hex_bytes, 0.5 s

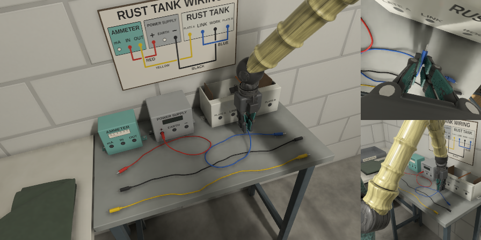R 177 626 687, 0 100 0, 97 0 26, 10. Camera 1503, -7 64 77, 99 11 0

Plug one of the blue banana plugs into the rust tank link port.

80B801800800800800FFF
